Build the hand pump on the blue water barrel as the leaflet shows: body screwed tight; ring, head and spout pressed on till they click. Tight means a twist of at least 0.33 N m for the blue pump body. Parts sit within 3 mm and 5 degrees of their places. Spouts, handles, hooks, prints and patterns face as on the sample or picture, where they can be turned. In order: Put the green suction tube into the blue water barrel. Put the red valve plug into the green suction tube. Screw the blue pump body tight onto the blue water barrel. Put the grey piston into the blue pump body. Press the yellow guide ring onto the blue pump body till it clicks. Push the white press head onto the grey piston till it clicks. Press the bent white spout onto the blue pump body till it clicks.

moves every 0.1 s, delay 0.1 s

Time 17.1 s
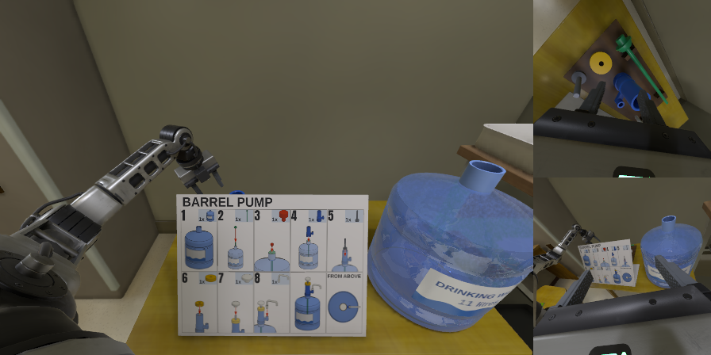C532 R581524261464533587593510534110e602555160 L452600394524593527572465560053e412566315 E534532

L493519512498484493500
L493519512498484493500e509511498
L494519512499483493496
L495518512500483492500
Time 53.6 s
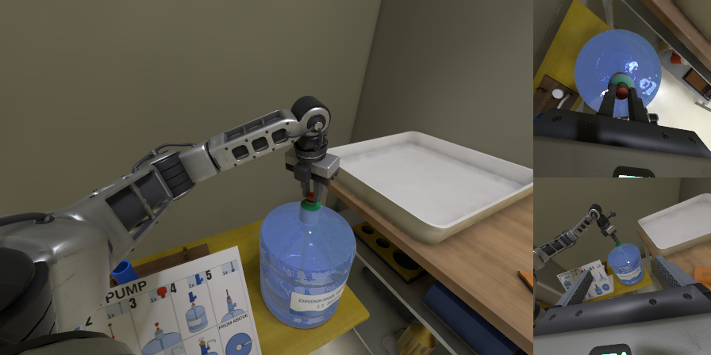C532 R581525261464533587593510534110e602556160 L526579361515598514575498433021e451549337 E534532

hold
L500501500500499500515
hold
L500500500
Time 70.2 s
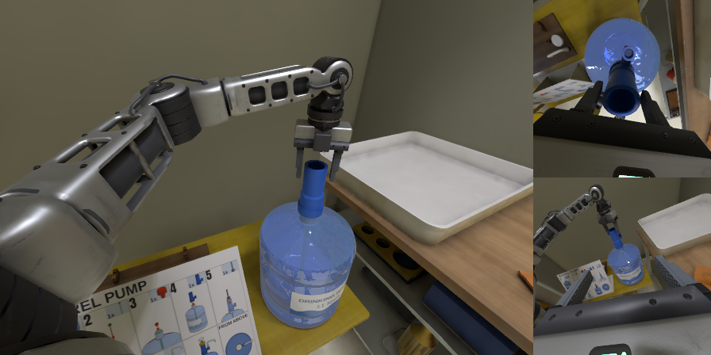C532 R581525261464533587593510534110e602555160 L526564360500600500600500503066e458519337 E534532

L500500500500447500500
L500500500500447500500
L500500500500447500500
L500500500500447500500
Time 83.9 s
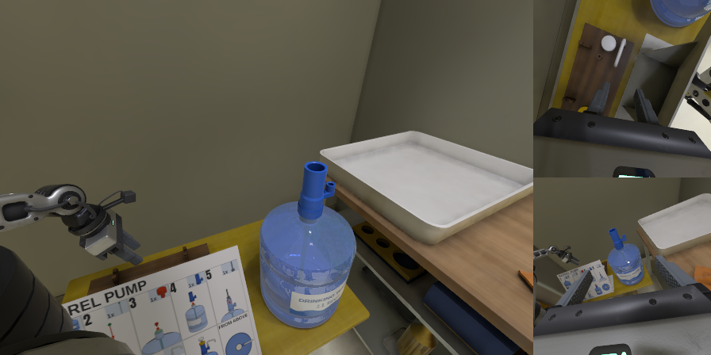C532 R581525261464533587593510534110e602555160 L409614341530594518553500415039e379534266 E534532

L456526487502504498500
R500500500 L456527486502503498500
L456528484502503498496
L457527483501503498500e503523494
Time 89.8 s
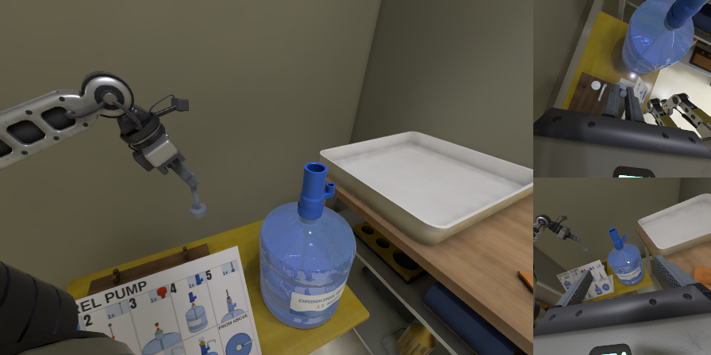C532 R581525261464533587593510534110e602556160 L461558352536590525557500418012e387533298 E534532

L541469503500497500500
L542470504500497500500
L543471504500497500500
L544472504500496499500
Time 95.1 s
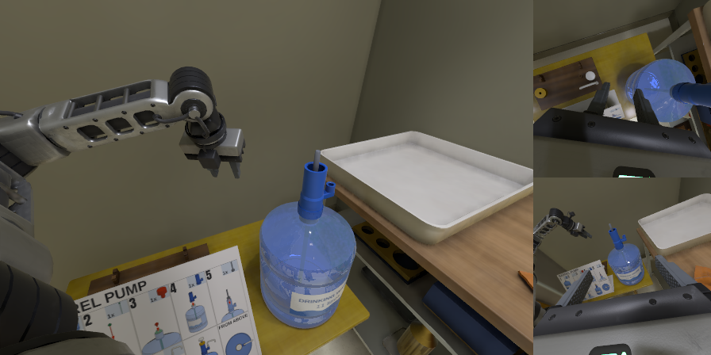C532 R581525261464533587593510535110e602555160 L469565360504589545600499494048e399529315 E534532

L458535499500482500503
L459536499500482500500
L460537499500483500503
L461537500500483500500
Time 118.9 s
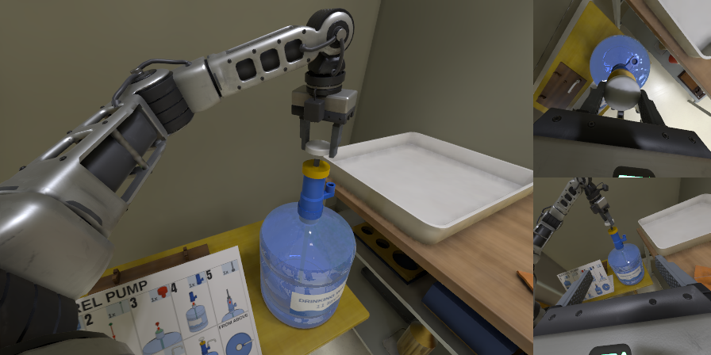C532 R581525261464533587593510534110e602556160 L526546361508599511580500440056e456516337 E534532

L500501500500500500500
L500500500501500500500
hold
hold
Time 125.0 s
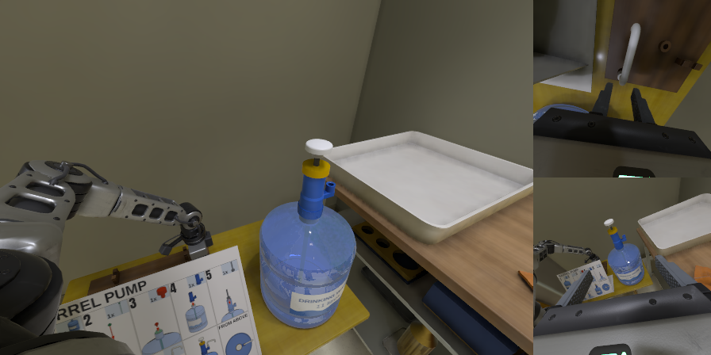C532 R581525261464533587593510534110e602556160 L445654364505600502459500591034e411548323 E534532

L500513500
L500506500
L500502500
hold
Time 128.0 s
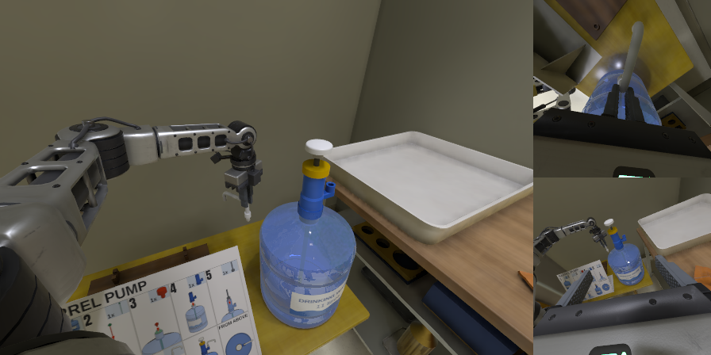C532 R581525261464533587593510534110e602556160 L485595380502600498560500580012e429533335 E534532

L527463512500518500500
L527464510501518500500
L527466509501518500500
L527469507501518501500
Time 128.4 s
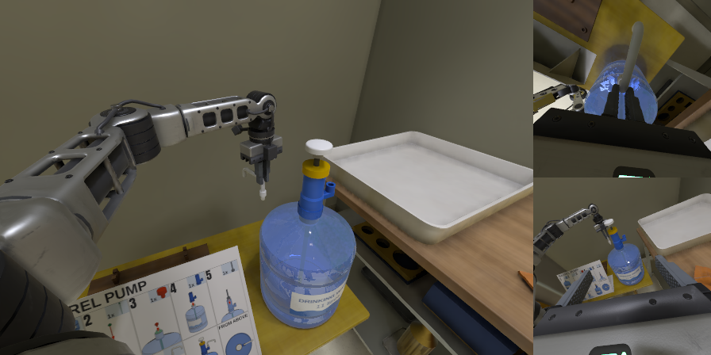C532 R581525261464533587593510534110e602556160 L497579385501600498579500561012e443527338 E534532

L527470505501518500500
L527471503500518500500
L527473499500518500500
L527476497501518500500
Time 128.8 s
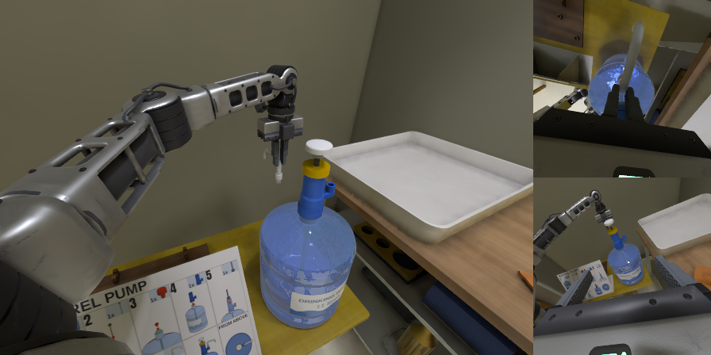C532 R581525261464533587593510534110e602556160 L509566386501600498593500536012e457522338 E534532

L526478494501518500500
L526480492501518500500
L527482489501517500500
L526485485500517500500
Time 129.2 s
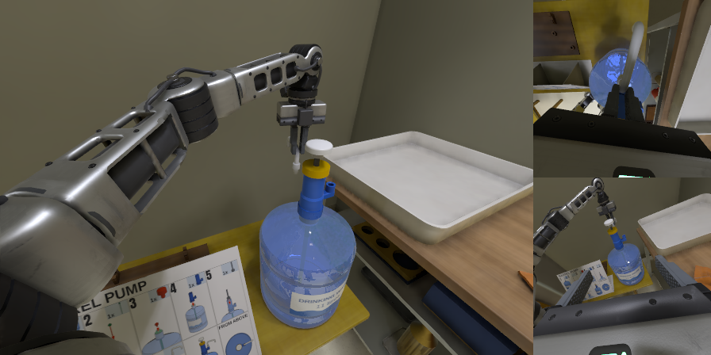C532 R581525261464533587593510534110e602556160 L521557383500600499600500510012e468517336 E534532

L526487481500518500500
L526490479500518500500
L525494475500518500500
L524497474500517500500
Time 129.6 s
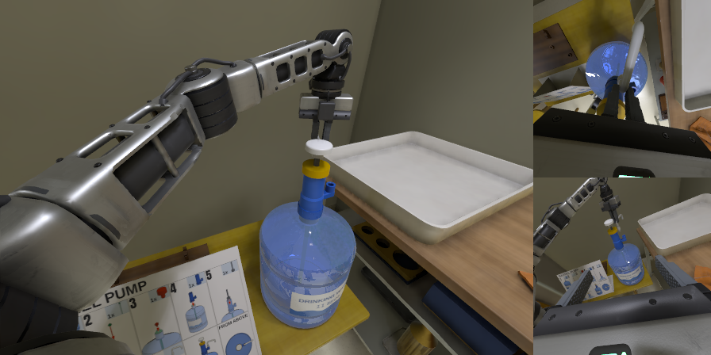C532 R581525261464533587593510534110e602556160 L532552373500600499598500482012e475515333 E534532

L518499478501513500500
L512500484500512500500
L505500492500526499500
L502500498500544499500
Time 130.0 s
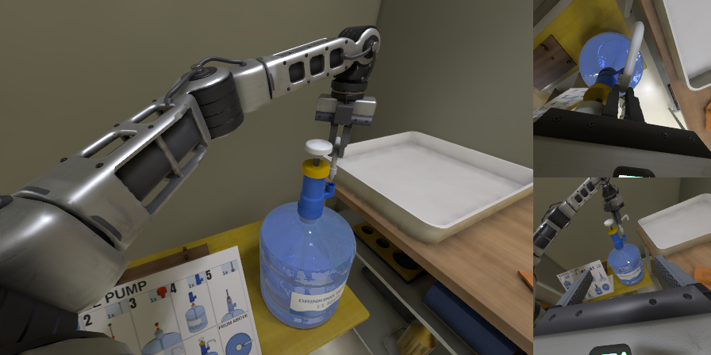C532 R581525261464533587593510534110e602556160 L538552366500600500589500455012e476515333 E534532

L500500501500552500500
L500501500500550500500
L500501500500531500500
hold
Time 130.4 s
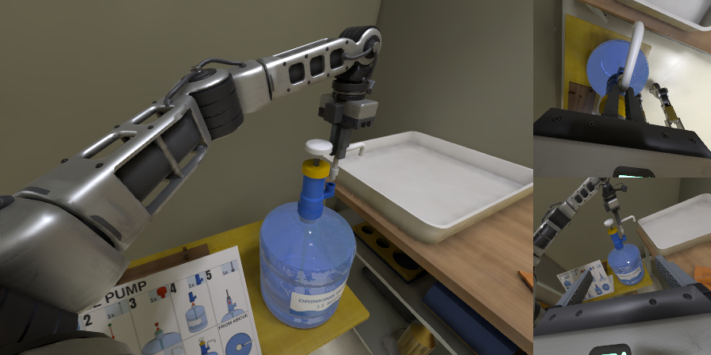C532 R581525261464533587593510534110e602556160 L538552366500600500543500410012e476515333 E534532

L499500500500501500500
hold
hold
L500504501499500500494
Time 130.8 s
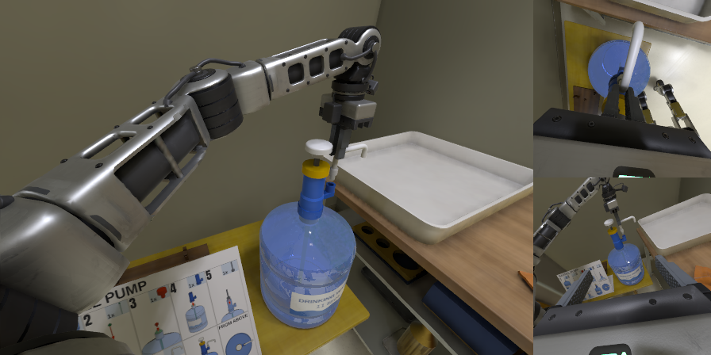C532 R581525261464533587593510534110e602556160 L538552366500600500542500409012e476515333 E534532

L500508501499500500494
L500510500499501500494
L500509500
L500509500
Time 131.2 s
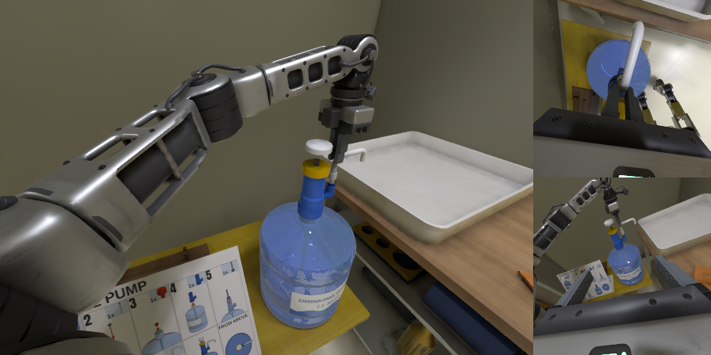C532 R581525261464533587593510534110e602556160 L538556366500600499541499409011e476517334 E534532

L500509500
L500508500
L500506500
L500504500
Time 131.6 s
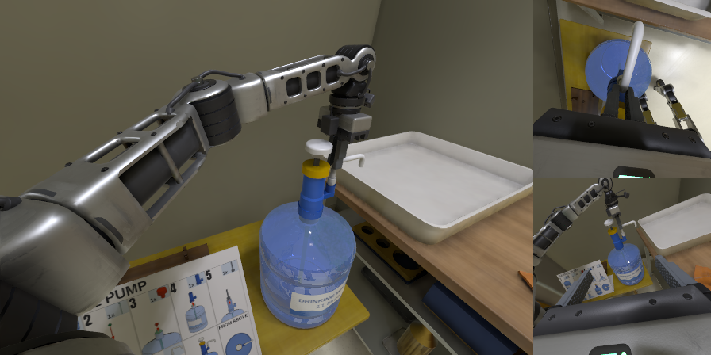C532 R581525261464533587593510534110e602556160 L538560366500600499541499409011e475519334 E534532

hold
hold
L500505500499500501500
L500510499498500502500
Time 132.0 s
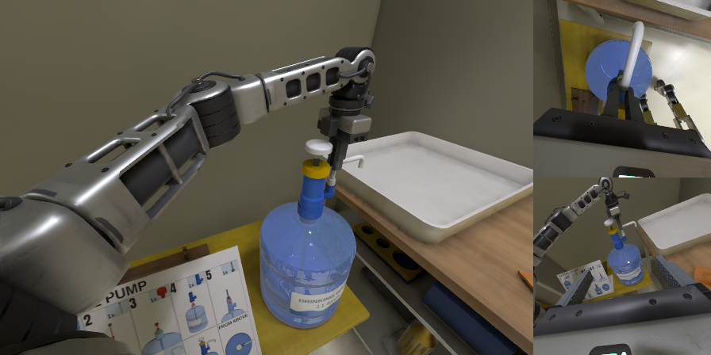C532 R581525261464533587593510534110e602556160 L538560366500600499541499409011e476519334 E534532

L500515499497500502500
L500521499496500503500
L500526499
L500529499496500504500
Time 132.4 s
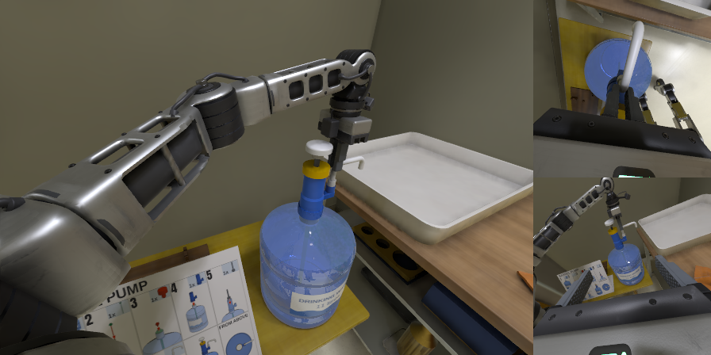C532 R581525261464533587593510534110e602556161 L538560367500600498541498409011e477520335 E534532

L500530499
hold
hold
L500522499498500502500
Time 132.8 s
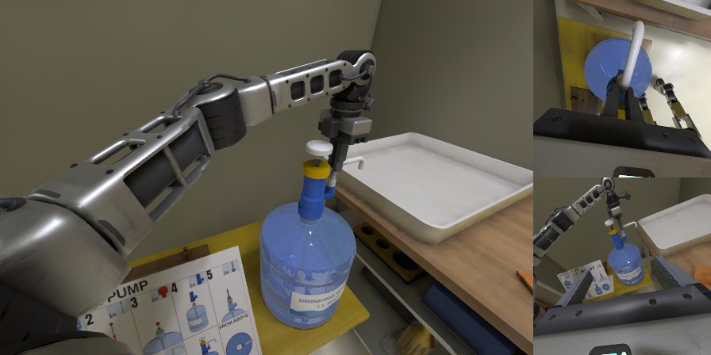C532 R581525261464533587593510535110e602556161 L539560367499600497541498409011e478520335 E534532

L500514500499500501500
L500506500500500500500
L500499500501500499500
L500497501
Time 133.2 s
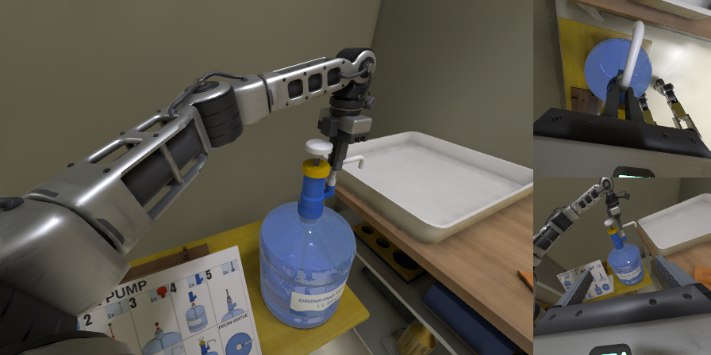C532 R581525261464533587593510534110e602555160 L538560366499600498541498409011e476519334 E534532

hold
hold
hold
L500497500501500500515
hold
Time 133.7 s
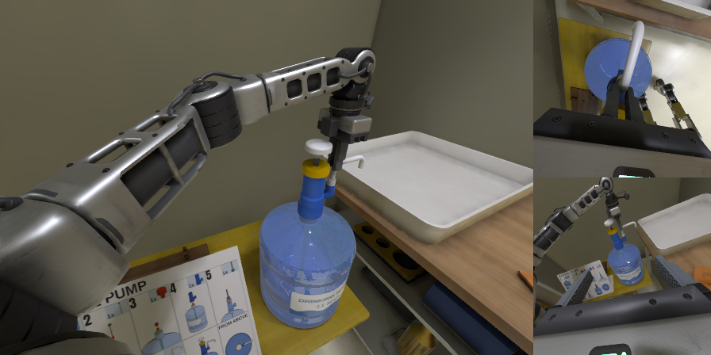C532 R581525261464533587593510534110e602555160 L538560366499600498541498409020e476519334 E534532

L500498500
hold
L500500500
L500495500
L501488499
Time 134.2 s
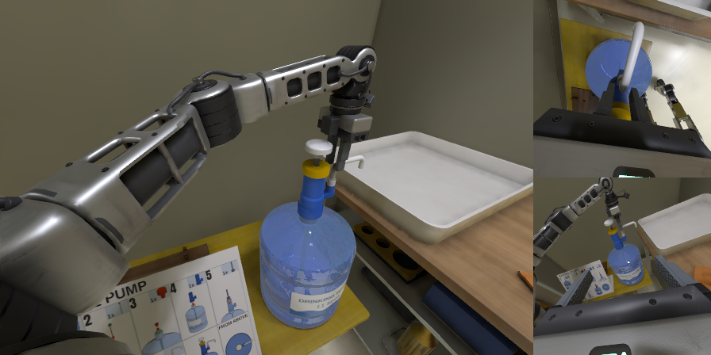C532 R581525261464533587593510534110e602556160 L538559366499600499541499409026e476518334 E534532

L504485493
L507485485
L511484472
L514482461e500488496
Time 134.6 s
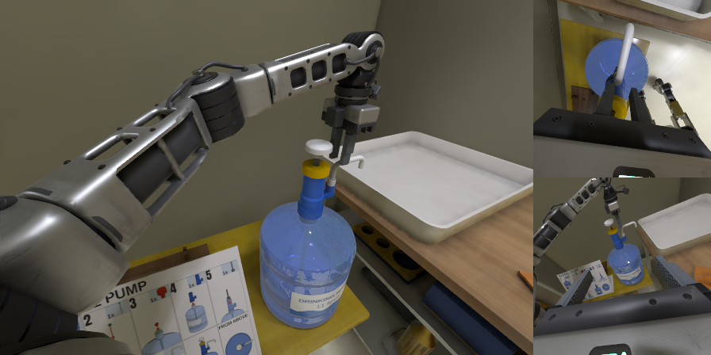C532 R581525261464533587593510534110e602556160 L540552361500600499541499409026e477515333 E534532

L514482457e501485495
L512482457e502483494
L506487458e497486496
L500493461e493491499
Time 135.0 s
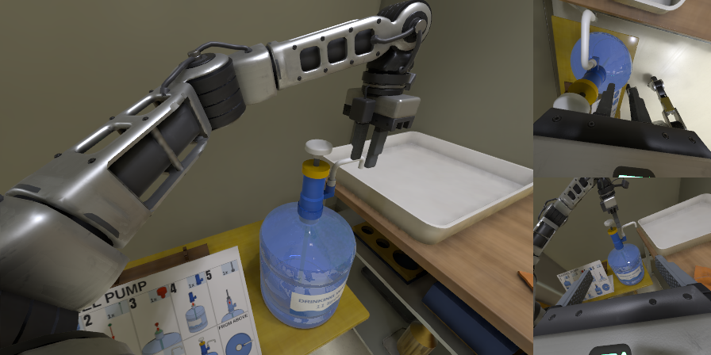C532 R581525261464533587593510534110e602556160 L546545343500600499541499409026e477508331 E534532

L495498472
L495501484
L497502493
hold
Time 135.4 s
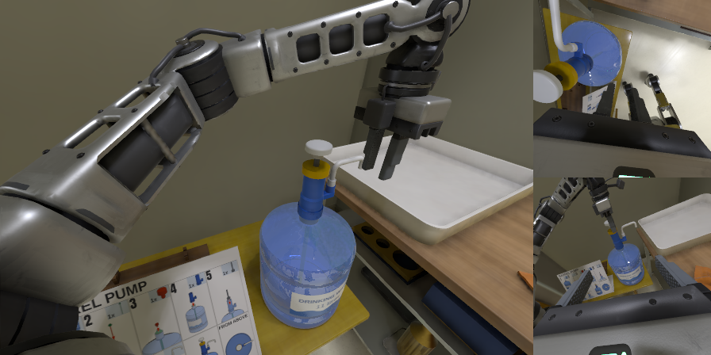C532 R581525261464533587593510534110e602556160 L544544332499600499541499409026e475507331 E534532

hold
hold
hold
hold
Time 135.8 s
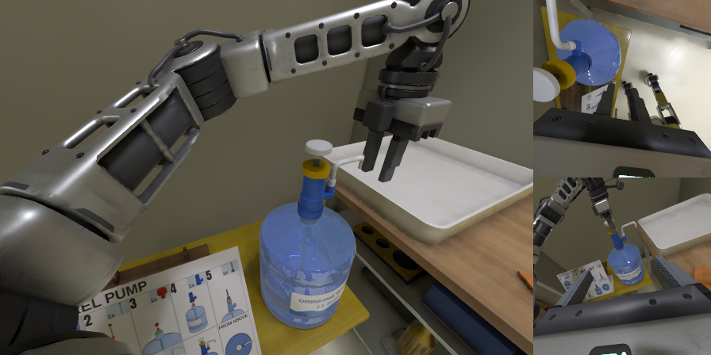C532 R581525261464533587593510534110e602556160 L544544332500600499541499409026e475507331 E534532

hold
hold
hold
hold
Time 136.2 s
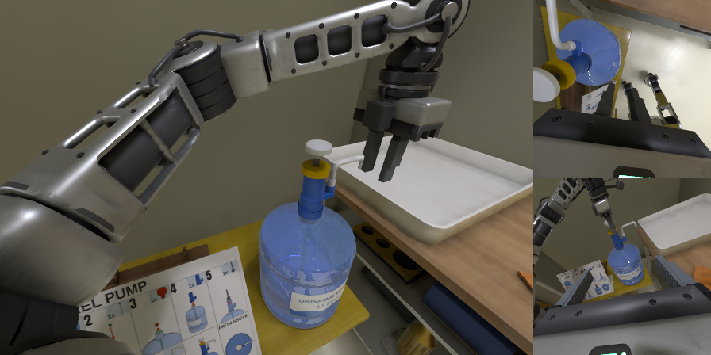C532 R581525261464533587593510534110e602556160 L544544332499600499541499409026e475507331 E534532

done
